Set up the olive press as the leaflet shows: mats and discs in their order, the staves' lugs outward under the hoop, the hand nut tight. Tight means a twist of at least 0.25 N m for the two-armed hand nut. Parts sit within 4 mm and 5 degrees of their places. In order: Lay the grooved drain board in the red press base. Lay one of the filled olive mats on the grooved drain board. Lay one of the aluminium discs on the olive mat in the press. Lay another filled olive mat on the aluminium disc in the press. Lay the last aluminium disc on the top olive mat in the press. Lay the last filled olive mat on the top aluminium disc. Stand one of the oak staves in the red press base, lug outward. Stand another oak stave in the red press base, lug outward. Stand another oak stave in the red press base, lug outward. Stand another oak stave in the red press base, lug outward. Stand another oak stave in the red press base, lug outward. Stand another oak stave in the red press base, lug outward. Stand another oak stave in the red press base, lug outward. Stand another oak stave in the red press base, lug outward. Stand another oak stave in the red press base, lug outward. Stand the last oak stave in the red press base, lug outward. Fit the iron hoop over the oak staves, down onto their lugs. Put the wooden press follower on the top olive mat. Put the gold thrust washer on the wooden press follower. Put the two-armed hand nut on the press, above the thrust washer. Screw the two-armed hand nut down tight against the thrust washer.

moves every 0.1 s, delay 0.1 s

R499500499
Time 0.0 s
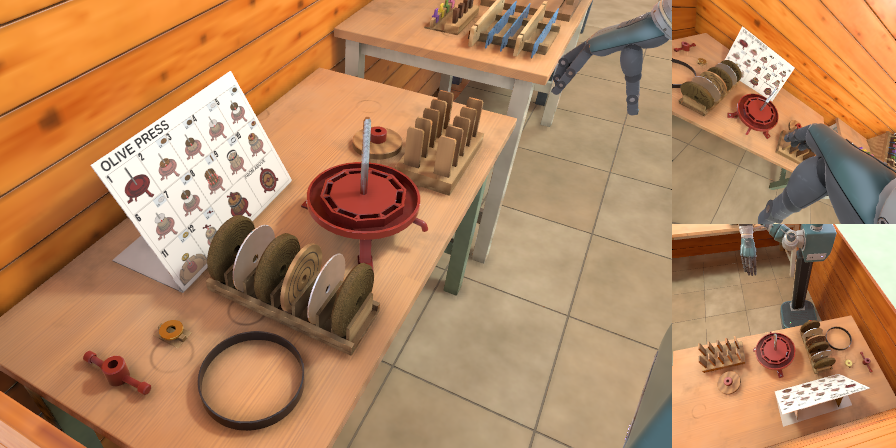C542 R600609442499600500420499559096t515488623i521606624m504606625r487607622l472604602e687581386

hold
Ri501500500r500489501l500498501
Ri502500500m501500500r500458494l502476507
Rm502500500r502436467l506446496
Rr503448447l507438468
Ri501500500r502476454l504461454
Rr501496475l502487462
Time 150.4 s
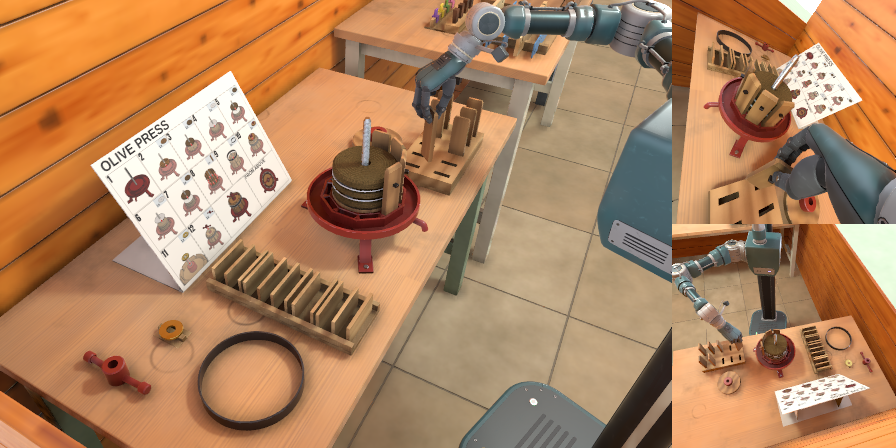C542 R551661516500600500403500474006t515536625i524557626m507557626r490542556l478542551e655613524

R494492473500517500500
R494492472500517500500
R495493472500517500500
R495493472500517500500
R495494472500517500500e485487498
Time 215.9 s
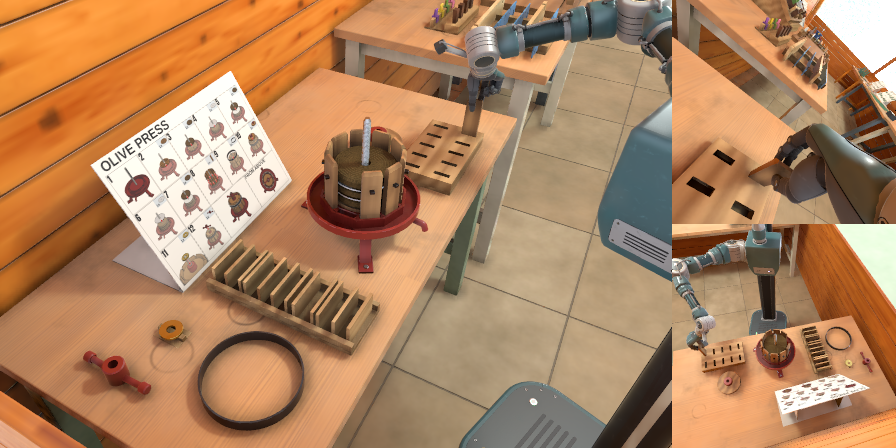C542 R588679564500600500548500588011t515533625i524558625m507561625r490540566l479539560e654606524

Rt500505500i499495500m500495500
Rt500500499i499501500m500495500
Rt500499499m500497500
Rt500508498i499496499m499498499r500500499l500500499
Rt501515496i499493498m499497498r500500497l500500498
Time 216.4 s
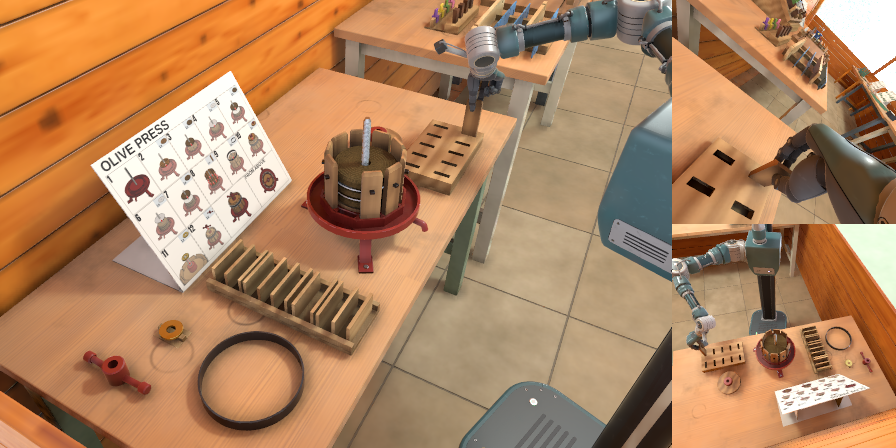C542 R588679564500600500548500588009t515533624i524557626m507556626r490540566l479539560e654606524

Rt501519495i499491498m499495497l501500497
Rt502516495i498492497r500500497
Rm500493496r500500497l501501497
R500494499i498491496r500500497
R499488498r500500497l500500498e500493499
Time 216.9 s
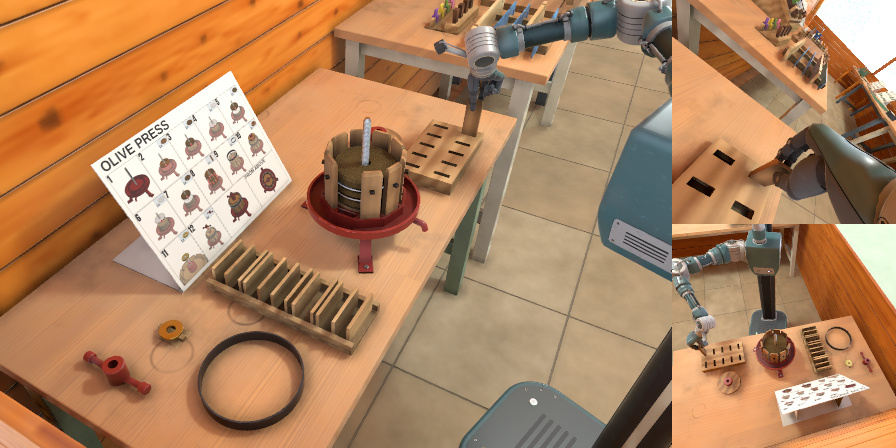C542 R588679564500600500548500588006t515535624i523556626m506557625r490540561l479540555e654606524

R496481496500498500500r500500497l500500498e499491499
R491477493500495500500e498491499
R485478489500491500500r500501497l500501498e496491499
R479482485500487500500e493492499
R473487482500484500500e491494499
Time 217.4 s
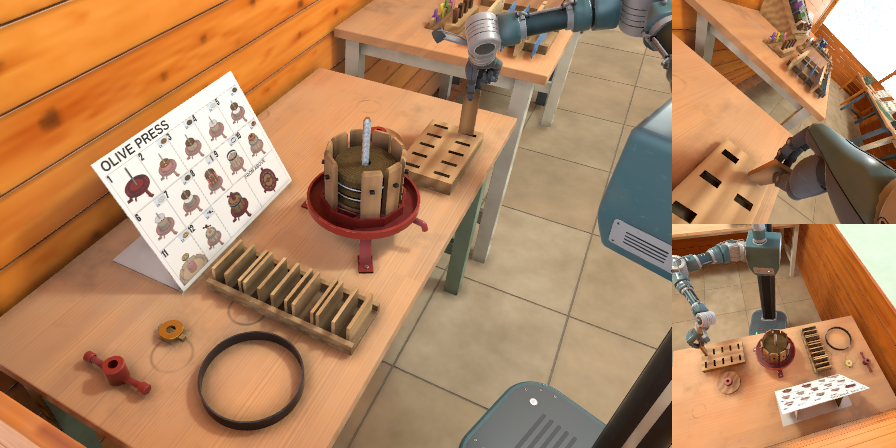C542 R582669560500600500537500593006t515535625i524556625m507556625r490540557l479540553e653601523

R470490480500482500500m499494497r500501499l500501499e489496499
R469493479500481500500e488495498
R470493480500481500500
R470493479500481500500r499501499l500501499
R470493479500482501500
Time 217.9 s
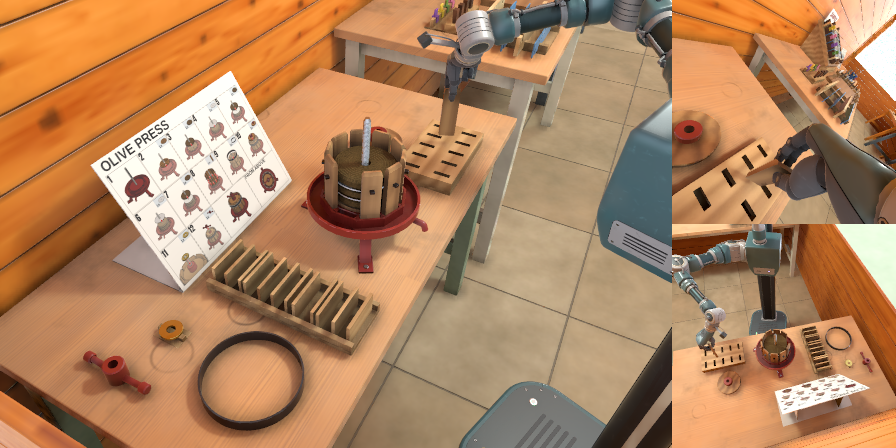C542 R566665551501600500504500600006t515535625i524556625m506557625r490541557l478541551e647598522

R470493479500482501500
R470493479500482500500
R470493479500481500500e485495497
R470493479500481500500
R470492479500482501500
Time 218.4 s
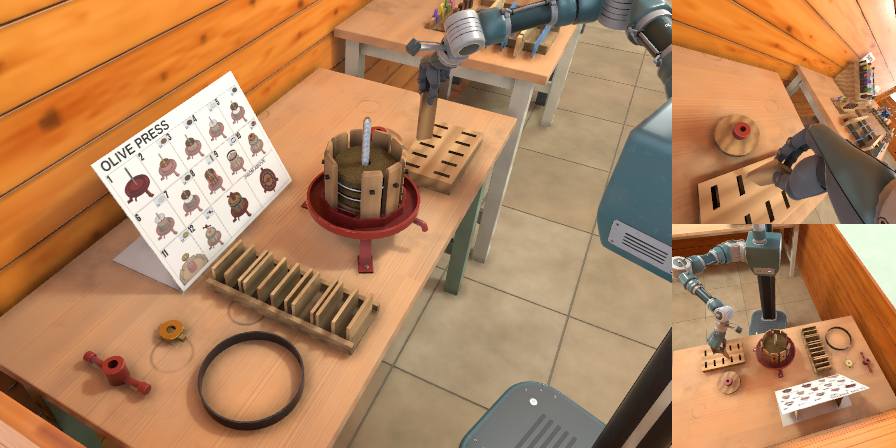C542 R549661539501600500468500595006t515535625i524556625m506557625r490542556l478542551e639597521

R469493479500482501500
R469493480500481501500
R469493479500481500500
R469493479500482500500e482500495
R468493479500482501500e481499494
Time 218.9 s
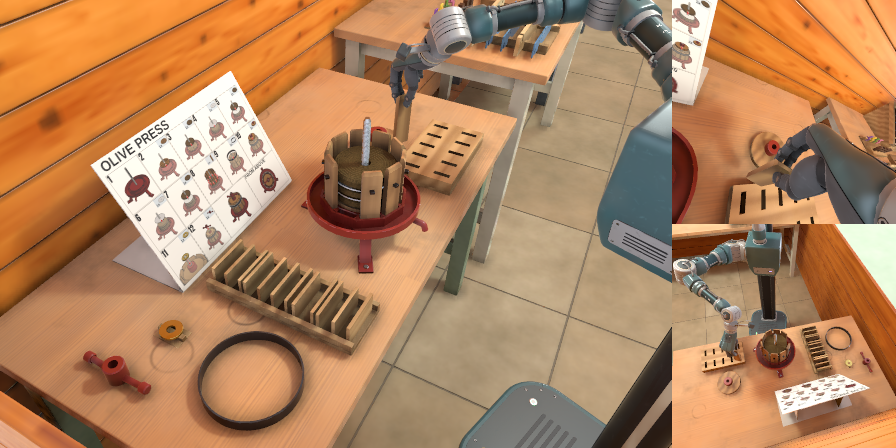C542 R532658529500600500438500579006t515535625i524556625m506557625r490542556l478542551e630597519

R468494479500481501500e481501494
R469494480500481500500e480505494
R469495480500482500500e479505493
R468495480500482501500e478506492
R468495479500482501500e478507491
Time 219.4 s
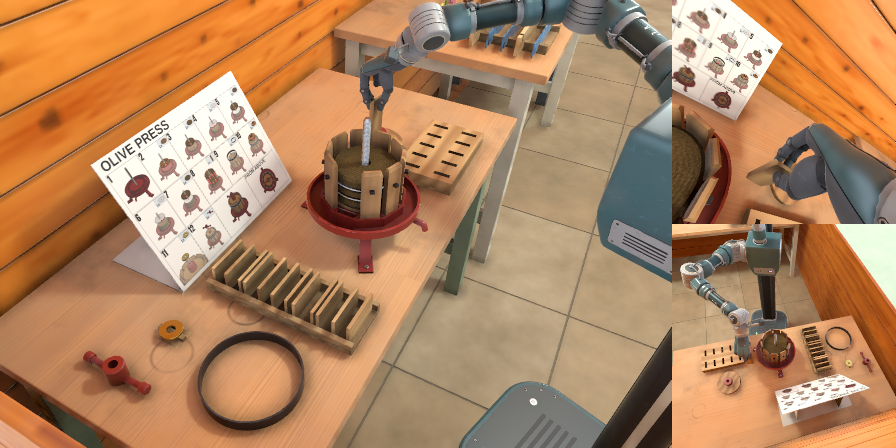C542 R517656521500600500418500557006t515535625i524556625m506557625r490542556l478542551e620598515

R469496478500481500500e478509490
R470496478500481500500e477510489
R471496478500482501500e476510488
R473497478500482501500e475510487
R474498477500481500500
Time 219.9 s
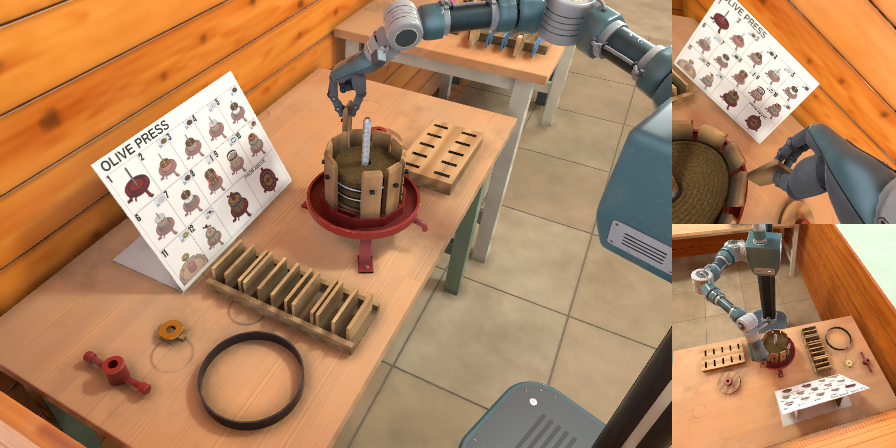C542 R499654509500600500403500523006t515535625i524556625m506557625r490542556l478542551e607602509

R475498476500481500500i498490496r500501500
R477499475500482501500
R480498474500482501500
R482498473500481500500
R485499472500481500500
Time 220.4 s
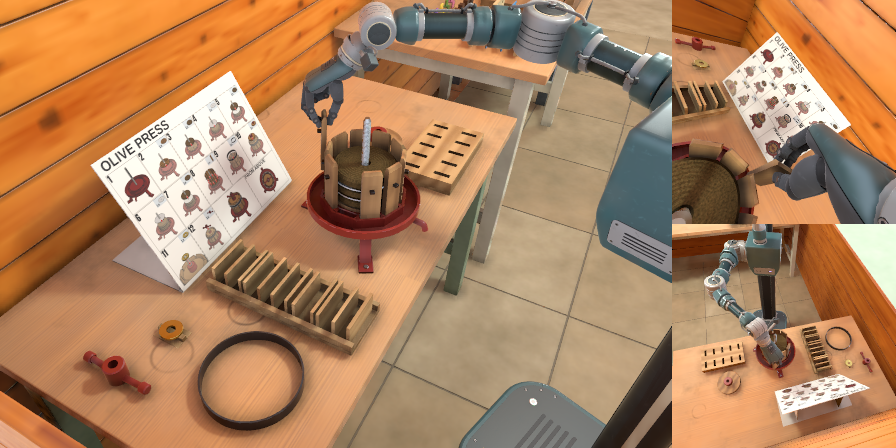C542 R489653498500600500400500492006t515535625i524556625m506557625r490543556l478542551e595608501

R488499471500482501500
R491499470500482501500
R495498469500482500500
R499499469500481500500
R502499469500481500500
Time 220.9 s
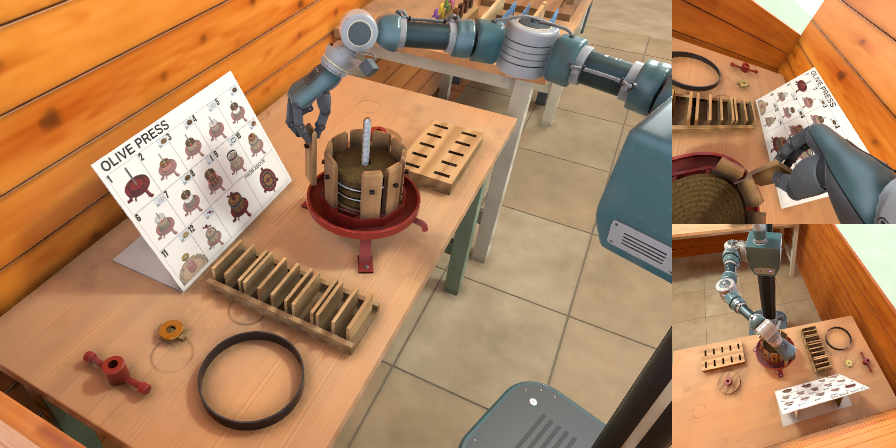C542 R484653481500600500410500456006t515535625i524556625m506557625r490543556l478542551e587612492

R506499469500482500500e493502491
R509498469500482500500e496500494
R514498470500481500500e499502498
R517499472500481500500e499504500
R520501476500482500500e502500504
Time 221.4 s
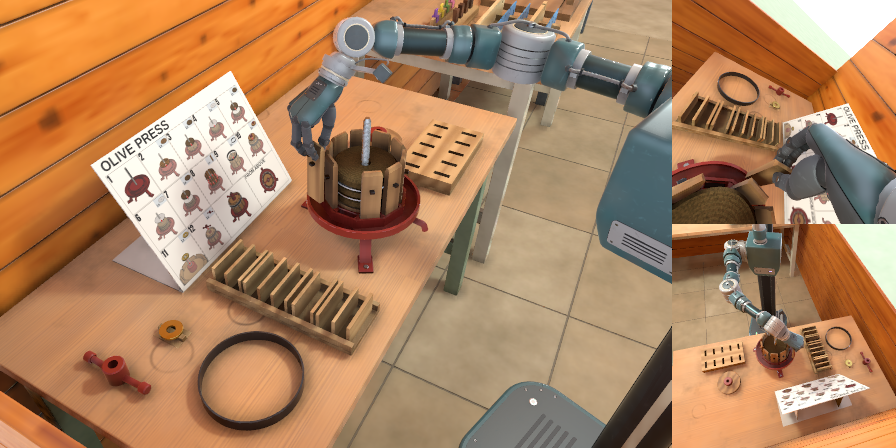C542 R490653466500600500430500429006t515535625i524556625m506557625r490543556l478542551e586613491

R522501478499482500500e505499506
R523502482499483500500e505500507
R521503487500486500500e506504507
R516502492500490499500
R511502495500493499500
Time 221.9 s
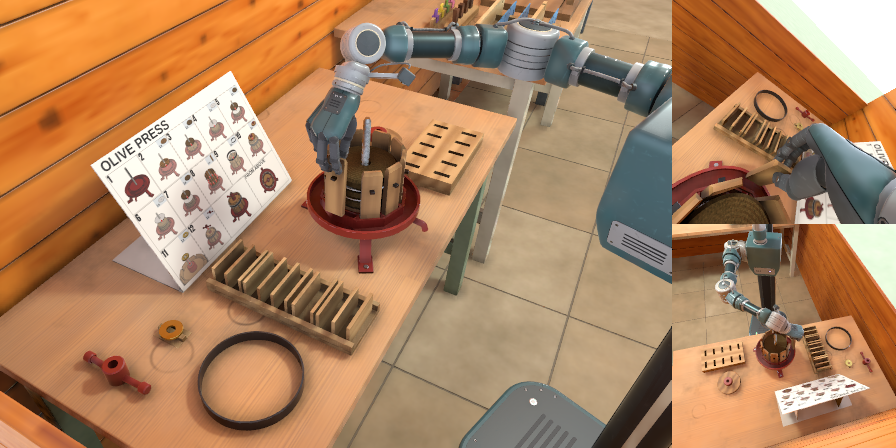C542 R499654460500600500448500414006t515535625i524556625m506557625r490543556l478542551e589613495

hold
hold
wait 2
R501500499
R502500499t503515495i497489496m500495498
hold
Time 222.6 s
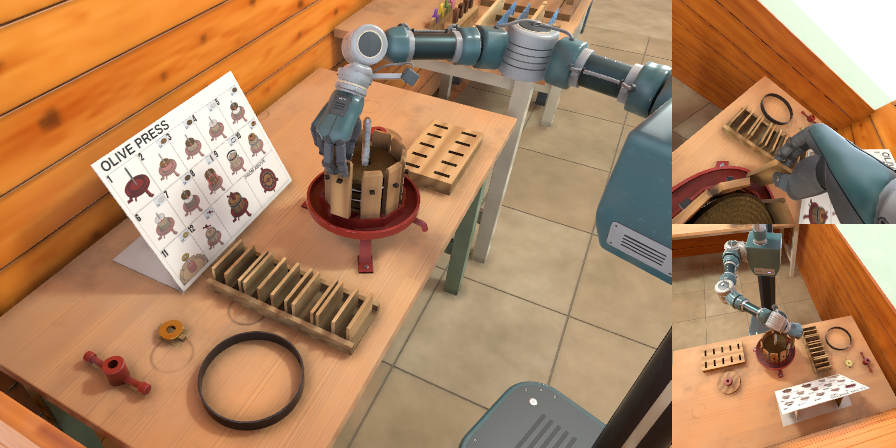C542 R500655459500600500451500413006t515535625i524556625m506557625r490543556l478542551e589614495

hold
hold
R502500502
R504501505501501499500
R506503509501502499500
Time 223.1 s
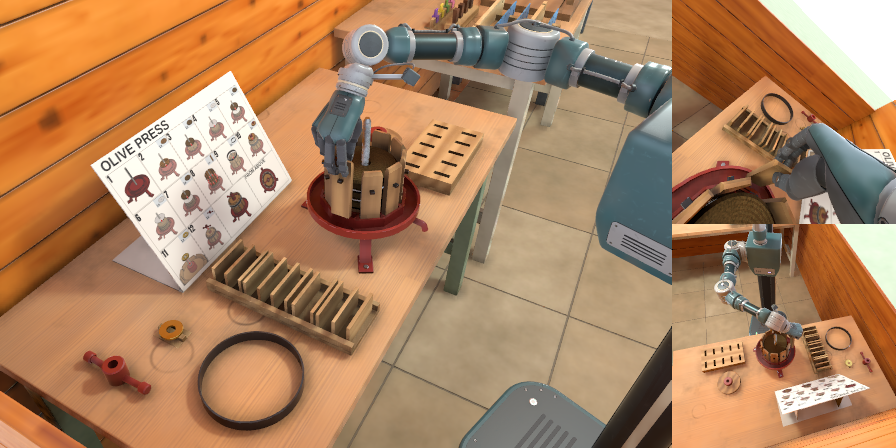C542 R501655460500600500451500413006t515535625i524556626m506557625r490543556l478542551e590614496

R507504511502503499500
R506506509
R504507504501501499500
R502509501
R501509500
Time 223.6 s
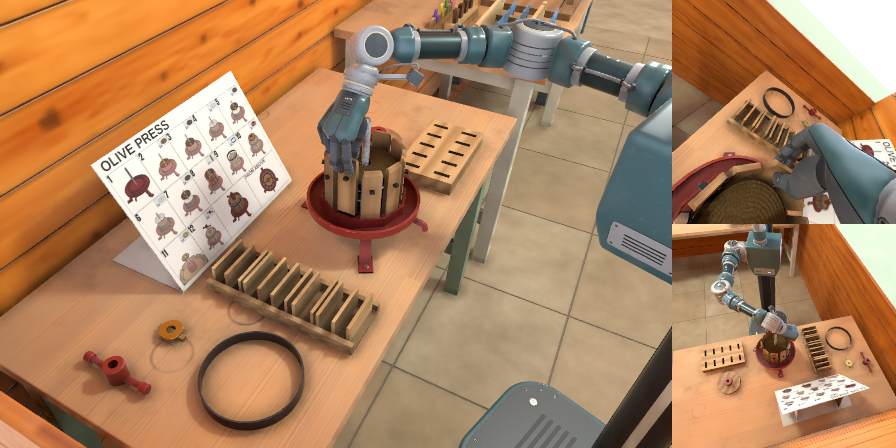C542 R504658464502600502448503415006t515535625i524555625m506557625r490543556l478542551e592615498

R500507499
R500505499
hold
hold
hold
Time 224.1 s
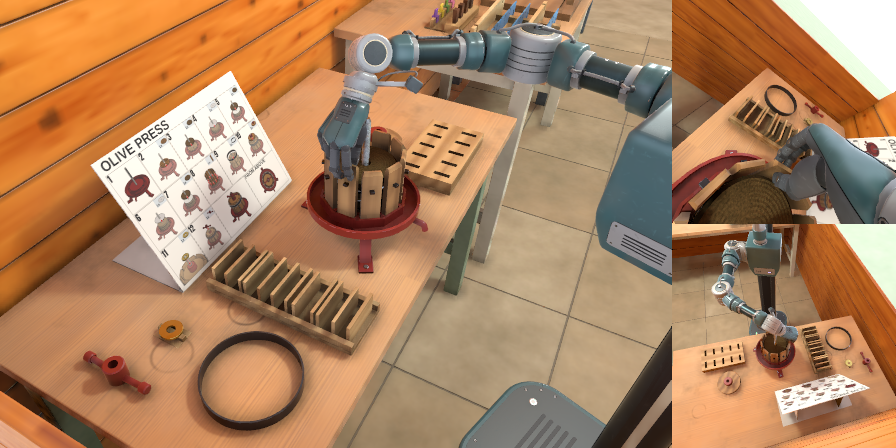C542 R503661464502600502448503415006t515535625i524555625m506557625r490543556l478542551e592617498

R501502499
R501505499
R501508499
R500507498t502512496i498492497m500496498
R500504498t501504499i499497499m500499499
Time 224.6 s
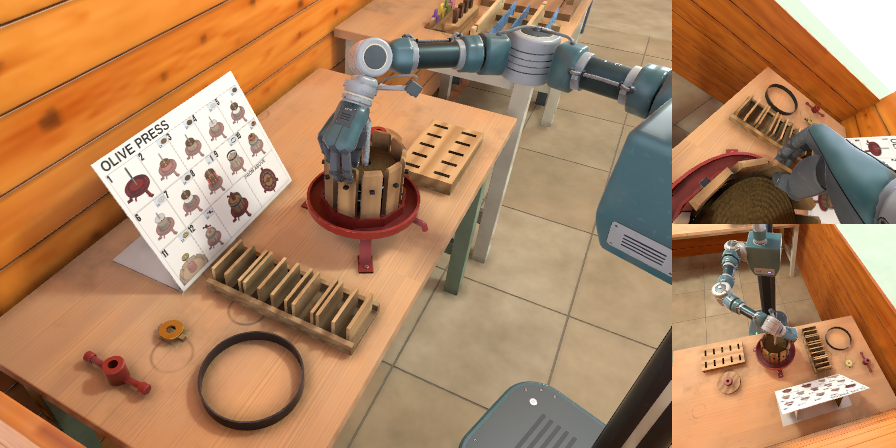C542 R503663464502600502448503415006t515535625i523556625m506557625r490543556l478542551e592618498

R501501499t500499500i500501500m500501500
Rt500499500m500502500
Rt500498500i500502500m500502500
Rt500498500i500503500m500503500
Rt500495500i500508500m500505501r500499501l500499501
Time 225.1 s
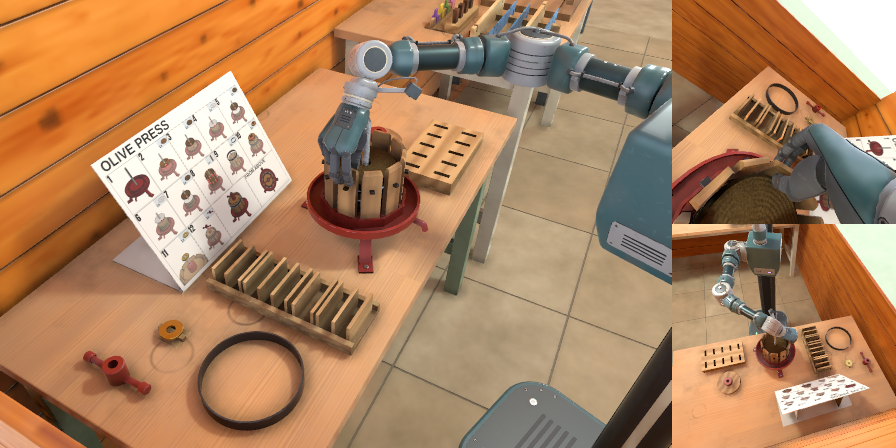C542 R504664464502600502448503415011t515532625i523558626m506559625r490543556l478542551e592618499

Rm500506501r500497503l500500503
Rm500504500r500498506l500499504
Rr500499504l501498506
Rr500500503
Rm500501500r500500502l501499502
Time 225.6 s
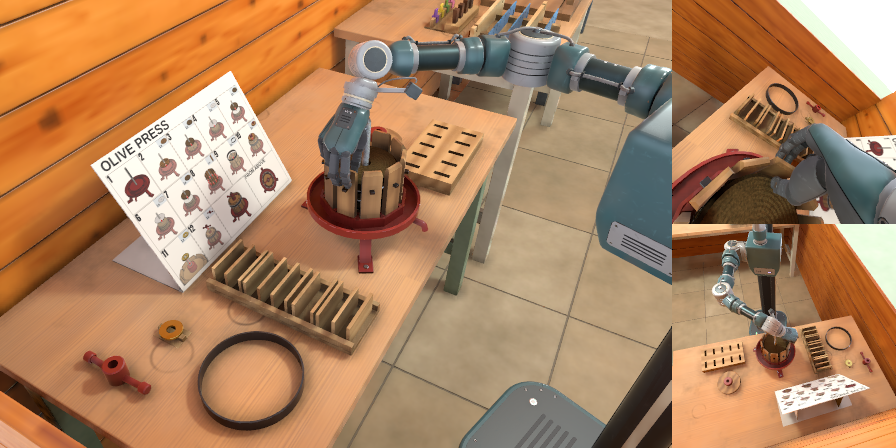C542 R504664464502600502448503415022t515528625i524565626m506565625r490540561l478540557e592618499

R500499499r500500502l500500502
R500495499r500500502
R500490498r500500502
R501480498r500500502e498488499
R501471499r500500502l501499501e497483498
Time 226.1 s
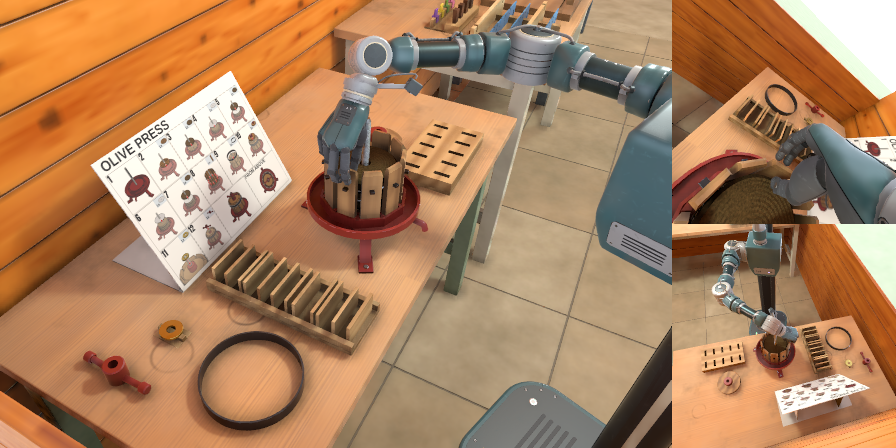C542 R504660464502600502448503415022t515528625i524565626m506566625r490540564l478540559e592616498

R500462499e496479496
R500458499e497478495
R500458499e497478494
R501464499
R501475498
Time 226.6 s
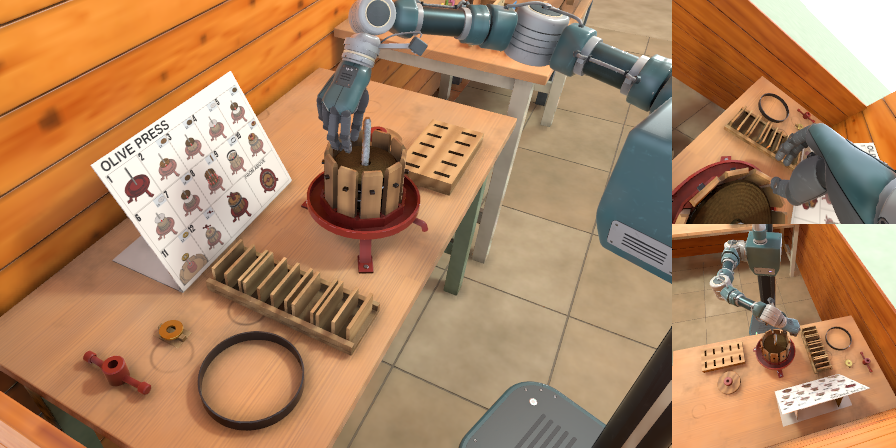C542 R504638464502600502448503415022t515528625i524565626m506566625r490540566l479539560e592605497

R500484499
R500493499
hold
hold
B500501501
B500505509
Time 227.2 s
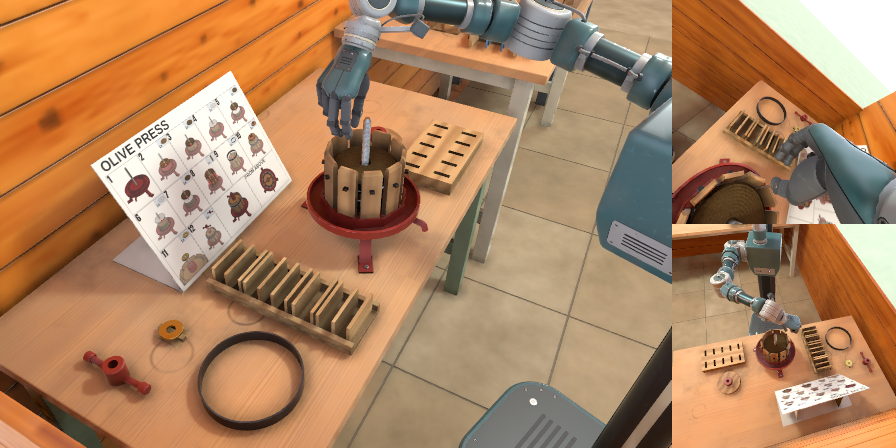C542 R503635464502600502448503415022t515528625i524565626m506566625r490540566l479539560e591603496

B501513523
R499500497 B501522539
B501531553
B500538564
B500541571
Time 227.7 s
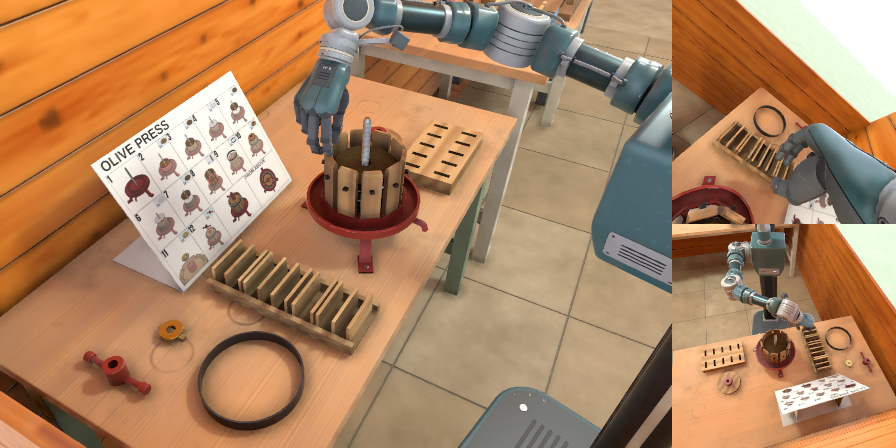C542 R489635441502600502459503409023t515528625i524565626m506566625r490540566l479539560e568603480

B500542573
B500541572
B500538566
B500532556
B500524543
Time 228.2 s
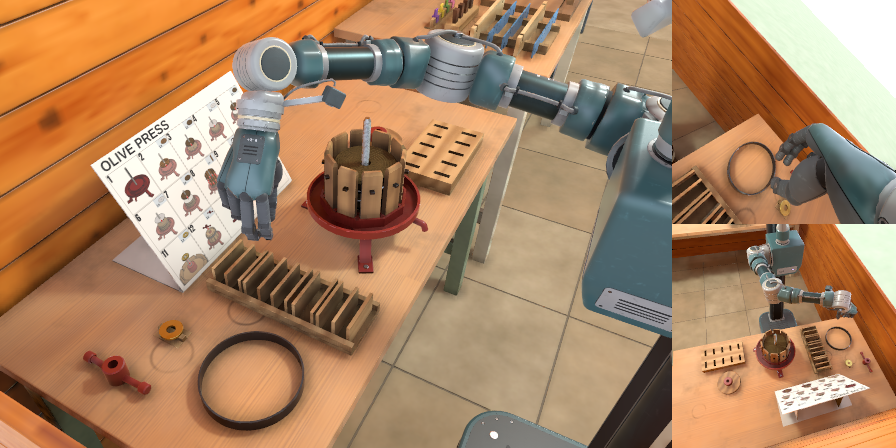C542 R469635387501600503483503401023t515528625i524565626m506566625r490540566l479539560e536603447

B500516528
hold
hold
hold
hold
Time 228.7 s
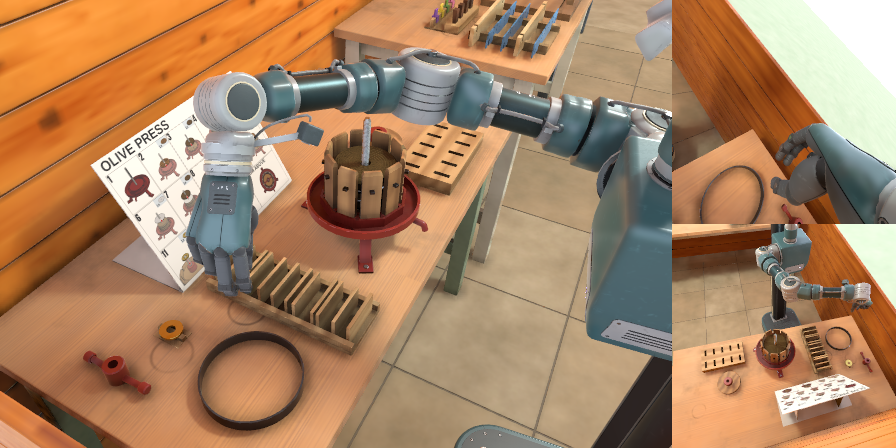C542 R466635374501600503490503401023t515528625i524565626m506566625r490540566l479539560e532603440

hold
hold
hold
hold
hold
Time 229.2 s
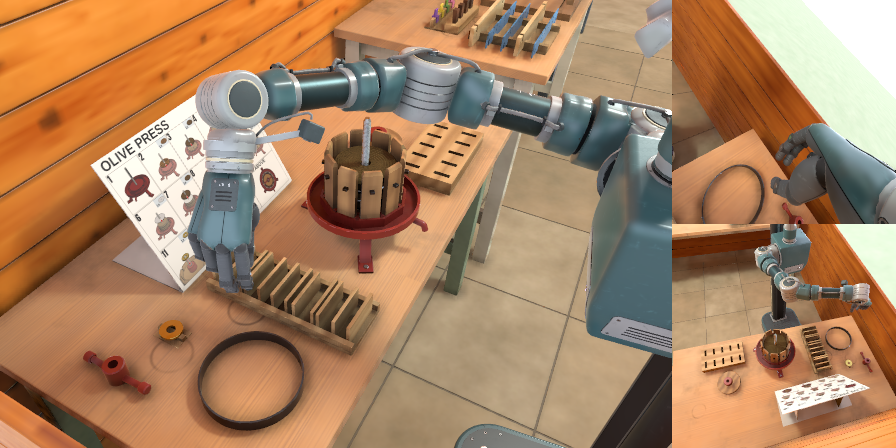C542 R466635373501600503490503401023t515528625i524565626m506566625r490540566l479539560e531603439

Rt500498500i500504500
Rt500484502i501521500m500511501r500500506l500500501
Rt500461498i500541495m500531499r499508527l500500515
Rt500446486i499555484m498553489r495545548l497521540
Rt500452481i497540485m498548486r498577538l492562539
Rt499471483i497523488m498535484r499577514l490584509
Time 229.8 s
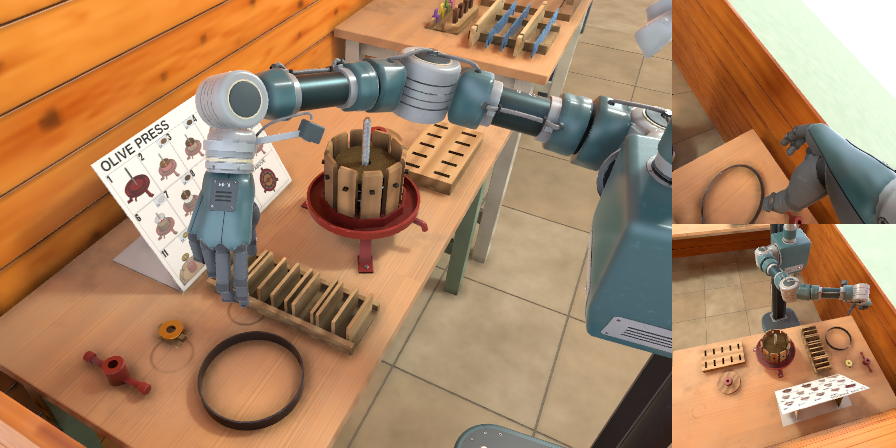C542 R466635373501600503490503401096t515484621i524613618m506606622r490561607l478545589e531603439

Rt501488491i498510493l494564488
Rt501496496r501518492
Ri500503497r500510494l500508491
R501503499t500506505i500493506m500493505r500499503l502496504
R501508500t500512509i500489509m500489509r500498503
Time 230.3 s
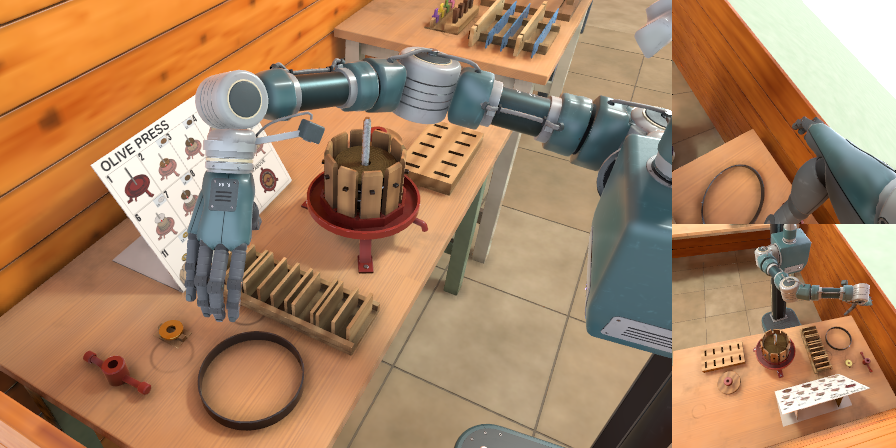C542 R466635373501600503490503401096t515464607i521629607m504630609r488628606l470622587e531603439

R500518501500501500500t500505505i500499501m500499500r500495504l501498502
R500528501t500499499i500498501m500500501l501498502
R500538502499502500500t500499500i500496503m500496503r500495504
R499546503t500502501i500495504m500496504e502526508
R499551503499502501500i500496503m500495504e501525507
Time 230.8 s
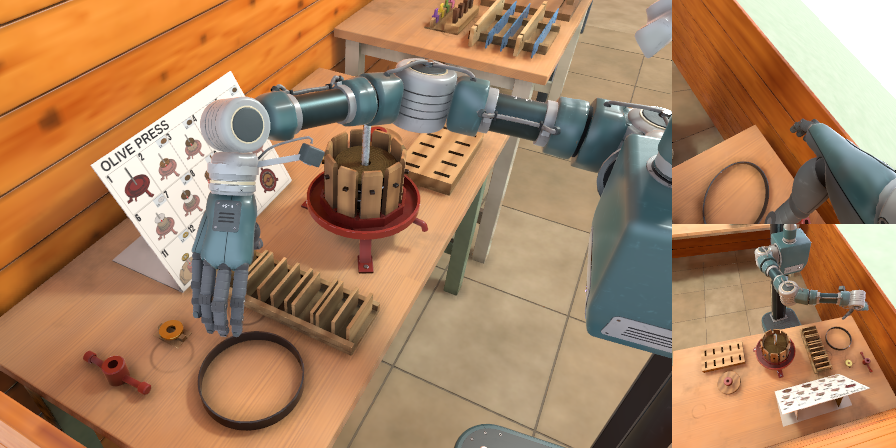C542 R466649374501600502488502401096t515470613i521621615m504622616r488622612l472616593e532612443

R499552503500502501500t500503502
R499551502500502501500t500503502
R499552503499502500500
R498552503499503500500t500501500i500498501m500498500
R498552504t500505502i500495502m500497501e503527495
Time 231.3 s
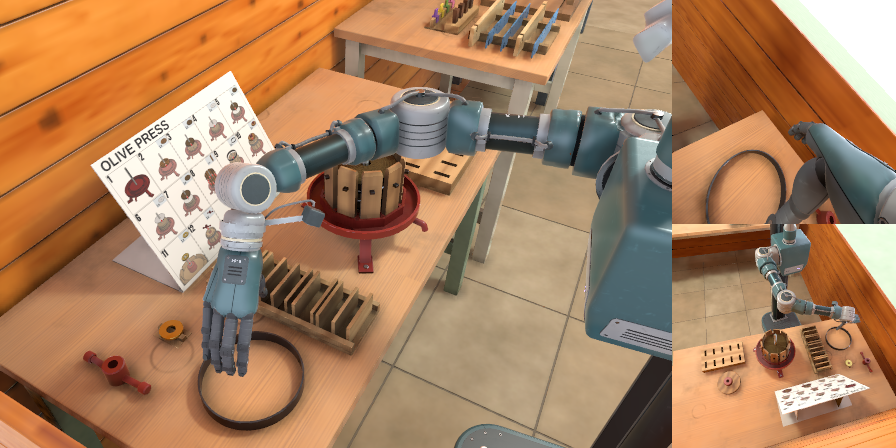C542 R464677376501600501484501401096t515475616i521618616m504619618r488619614l472616593e533627444

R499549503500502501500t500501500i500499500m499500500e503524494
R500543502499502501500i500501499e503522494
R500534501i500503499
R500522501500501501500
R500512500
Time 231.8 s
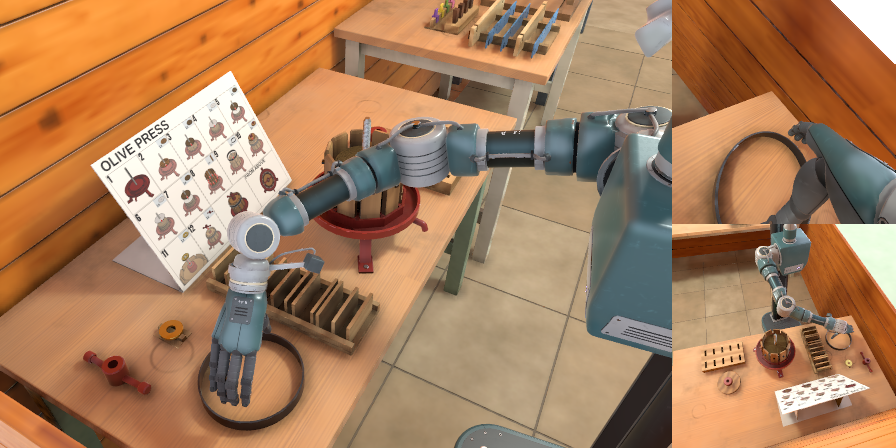C542 R463700378500600500481500402096t515476616i521618617m504618618r488619614l472616593e534638442

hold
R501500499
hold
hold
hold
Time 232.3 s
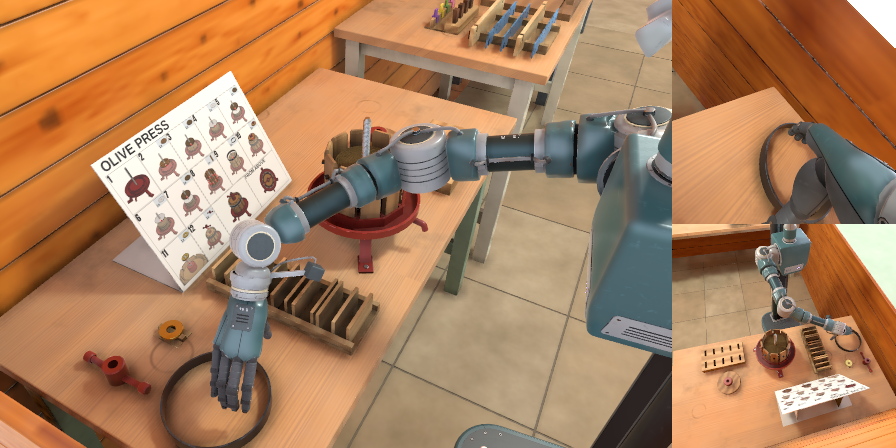C542 R463701378500600500480500402096t515476616i521618617m503618618r488619614l472616593e535638441

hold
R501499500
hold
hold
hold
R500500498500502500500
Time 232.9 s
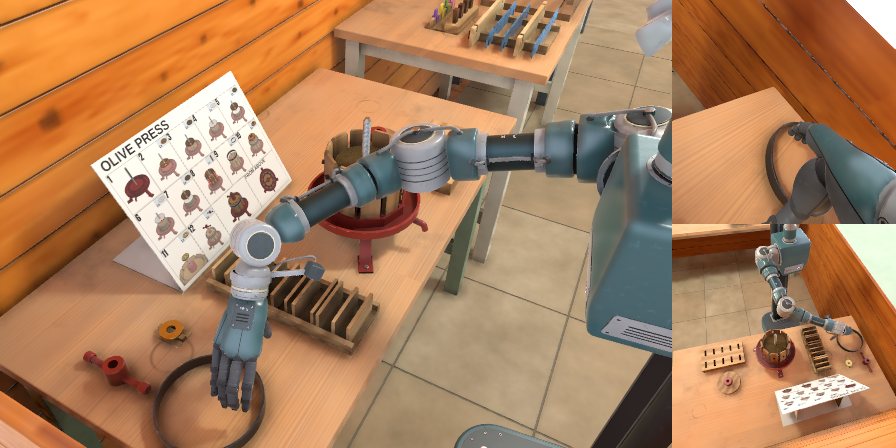C542 R463701378500600500480500402096t515476616i521618617m503618618r488619614l472616593e535638442

R498500497500504500500
R495499494500506500500
R492499492500509500500
R490499490500512500500
R489500490500514500500
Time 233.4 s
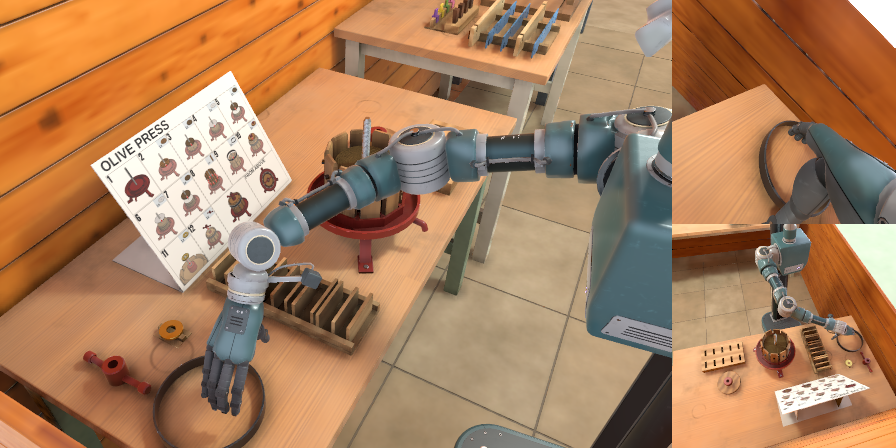C542 R459701375501600500465500406096t515476616i521618617m503618618r488619614l472616593e534638440

R488499489500514500500
R488499489500514501500
R488499489501514501500
R489499489501514500500
R488498489500515500500
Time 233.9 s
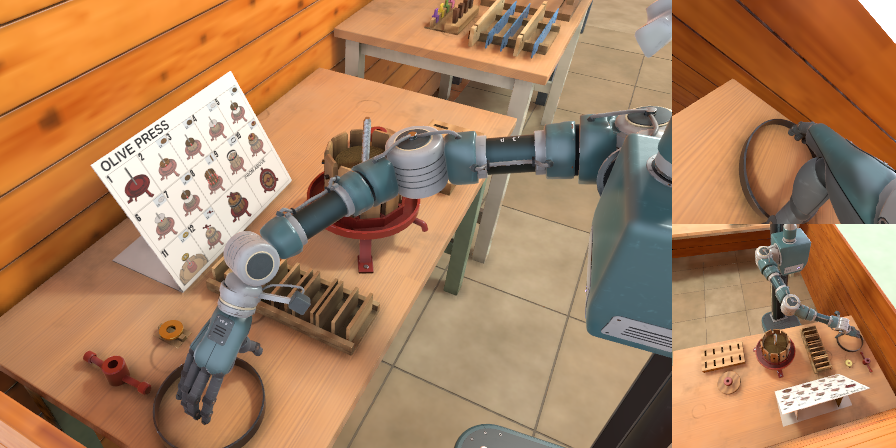C542 R452701370501600500442501419096t515476616i521618617m503618618r488619614l472616593e532636434

R488499489500514501500e497501486
R490499490500513501500
R492500491500511500500
R494499495500508500500e500504490
R497499496500505501500e501507494
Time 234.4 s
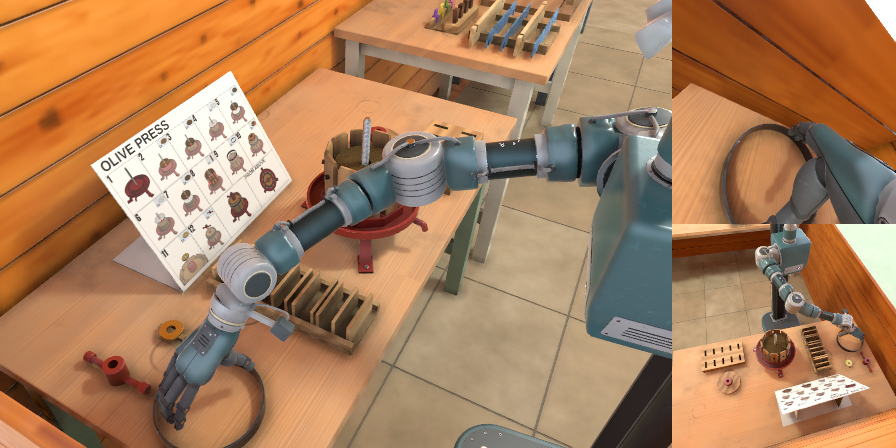C542 R447700366501600500428500431096t515476616i521618617m503618618r488619614l472616593e530636428

hold
hold
hold
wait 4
R501503500
R501508499
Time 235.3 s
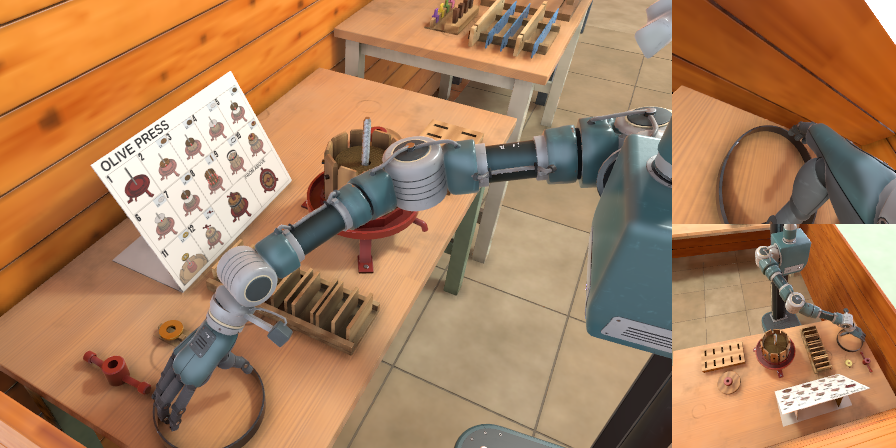C542 R447701366500600500426500432096t515476616i521618617m503618618r488619614l472616593e531637428

R502515498
R502519498t500496498i500503498m501503498r500502498l499502498
R502518499t500491494i500508493m501508493r500508494l498507493
R501514499t500489492i500511490m500511491r500507494
R501509500i500509492m500509492r500508493
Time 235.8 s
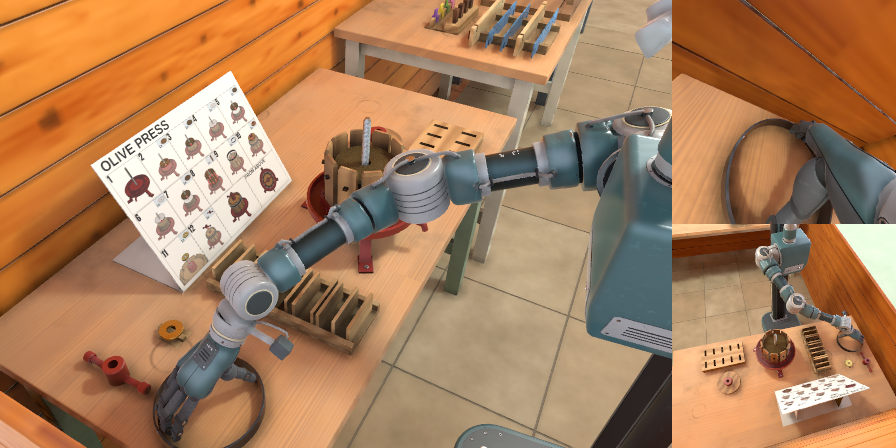C542 R447709365500600500426499432096t515470612i521625610m504625612r488625609l470622587e532642424

R501506500t500494494r500504496l499504495
Rt500492492i500506496m500506496r499506495
R501504499t500490490m499507496r499507495
Rt500488490i500506496m499507496r499507494
R501503500501500499500t500487489i501506496m499508496r498508494
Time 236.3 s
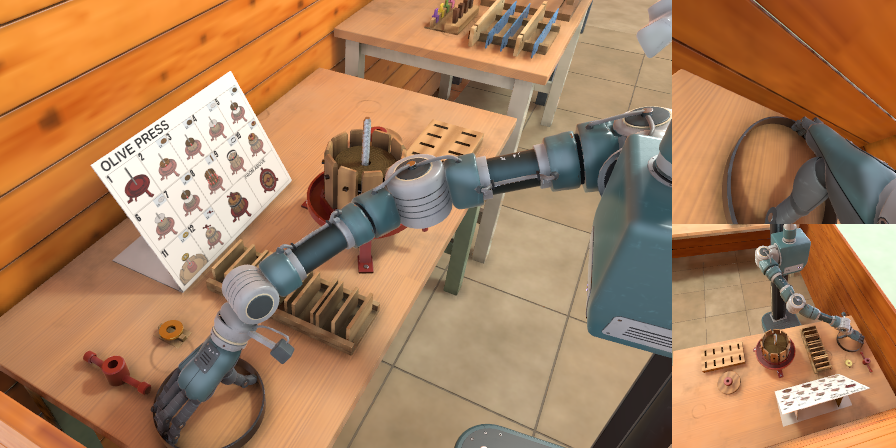C542 R447710365499600499426499433096t514471611i520627609m504627609r488627607l470624585e532643424

Rt501485488i501507496
Rt501484487i501507495m499509496r498509494
Rt502482485i501508495
Rt502481484i501508494r498509494
R501502499t502479482m499510495r497510493
R501500499t502478481i502509494
R502496500t503477479i502509493m499511494r497511492
R504489504t503475478i502510493
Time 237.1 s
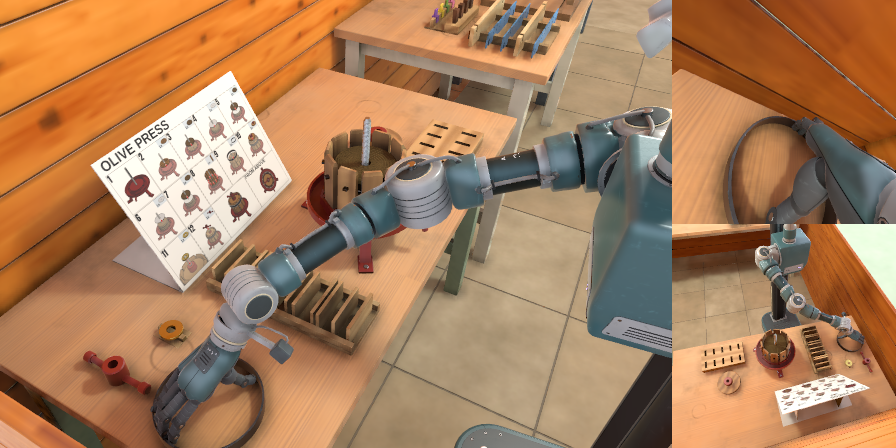C542 R447710365500600500426500432096t514472612i521628608m504628609r488628606l470624585e532642424

R506481509500501500500t503474475i502510492m498511494r497511492
R511474518500503500500t504472474m498511494r496512492
R516472524500504500500t504472473i502510492m498512494r496512491
R518470531500504500500t504471471r496512491e510487546
R520469534500504500500t505471470m498512493
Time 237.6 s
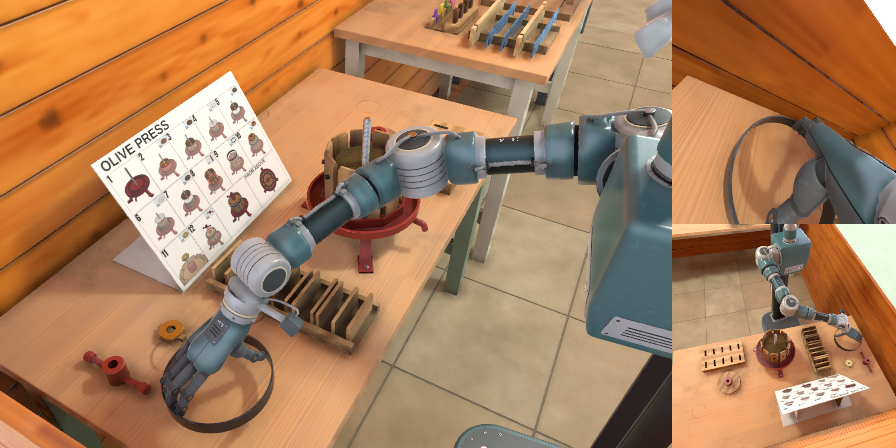C542 R453699375500600500423500436096t514473613i520628608m504629610r488629606l470624585e534636442

R520469535500504500500i503511491r496513490
R520469535500505500500m498512492r496513489
R521470535500505500500t506471470
R521471536500505499500t507471469m498513491r495514489e519482536
R521471536500504499500i503512490r495514488
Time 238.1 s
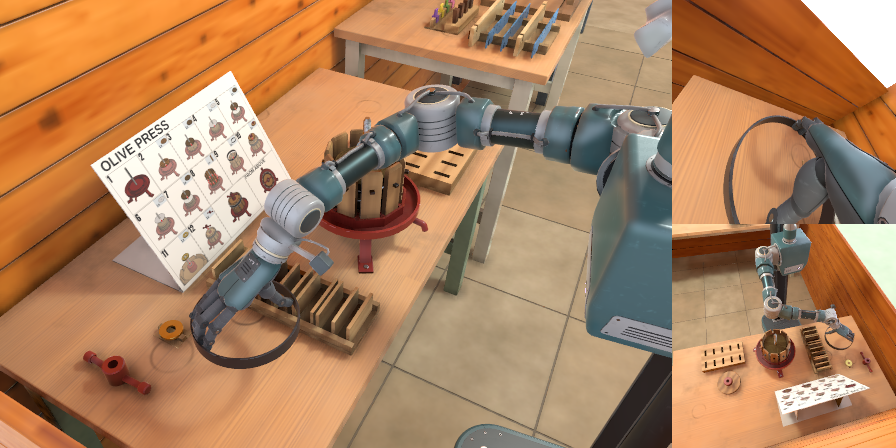C542 R464684394499600500418499443096t514473613i520628608m504629610r488629606l470624585e544628464

R521471536500504499500
R521471535501505500500t508470468r495514488
R520472535501505500500m499513491r495514488
R520471535500505499500t508470467i504512490m499513490r495515487e525483525
R520470535500505499500t508470467m499514490
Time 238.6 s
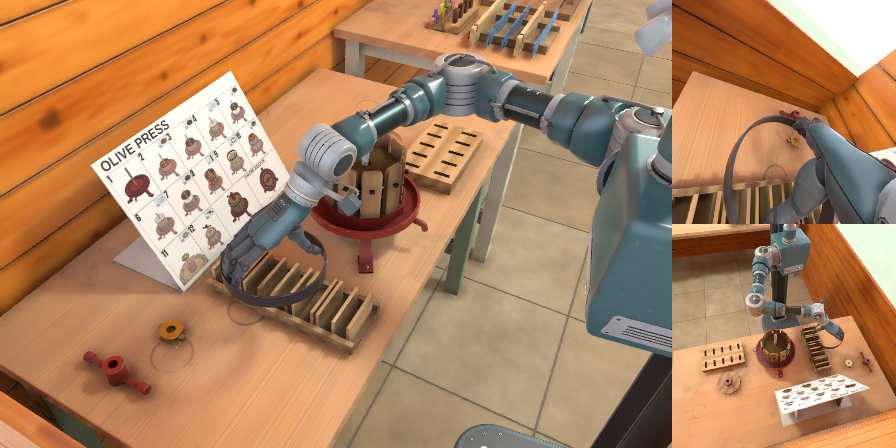C542 R475669413500600500413500450096t514473613i521629608m504629609r488629606l470624585e557620480

R520469535500504500500i504513489
R520469535500504500500t509470466r494515486
R520469535501505499500r494516486
R520469534501505499500t510470466
R520469534500505500500i504513489
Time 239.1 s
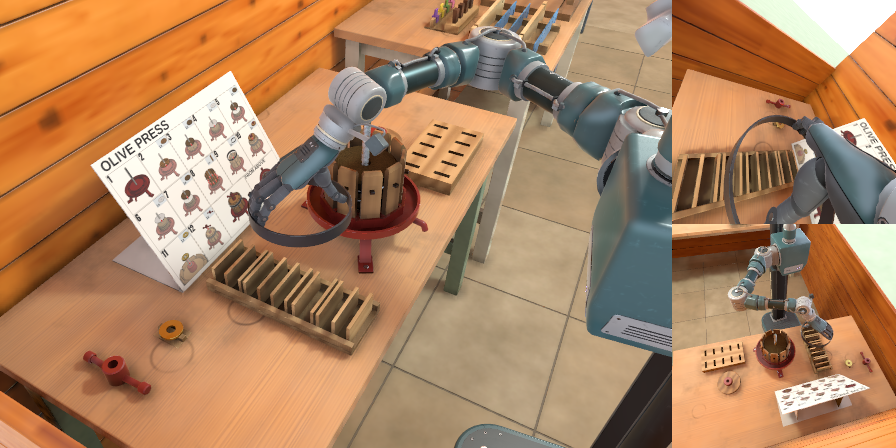C542 R487653433500600500409500459096t514474613i521629607m504630608r488630605l470624585e573613491

R520470534500504500500t510469466e533487515
R521471535501504500500t511469466m498514491r493516486
R521472535501505499500i504513489
R522475537500505499500
R522478538500505500500r493517485
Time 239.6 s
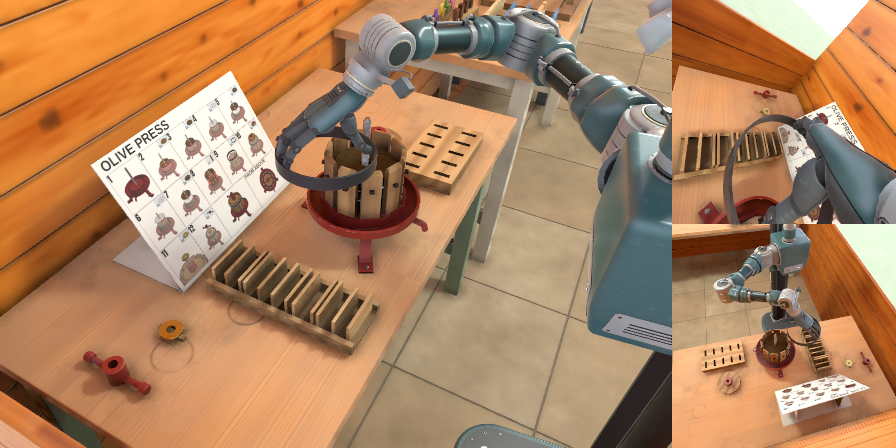C542 R497640450500600500406500466096t516474614i521629607m504630608r488630605l470624585e590609497

R523482539501505500500
R524485539501505500500i505513489
R524490540500504500500m499514491
R523495540500504499500r492517485
R520505534500504499500
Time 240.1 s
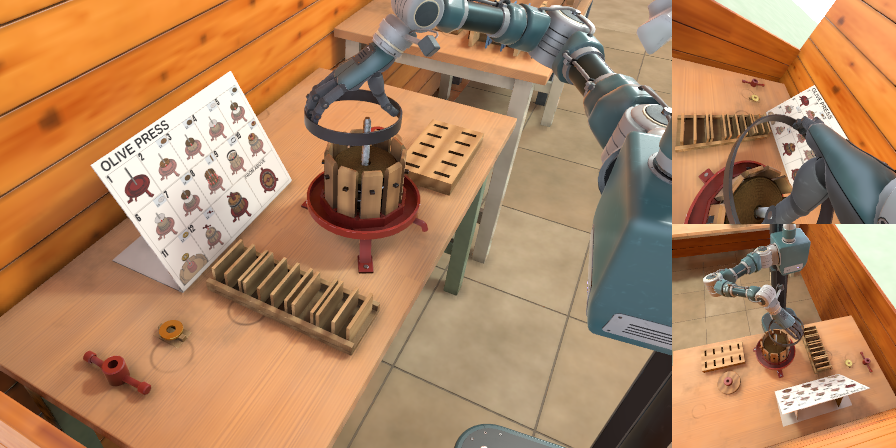C542 R509634472500600499404500474096t516474614i521630607m504630608r488630605l470624585e608610500

R515514525501503500500r492517484
R509524514501502500500i505513489
R505530506
R503533501
R502529500r491518484
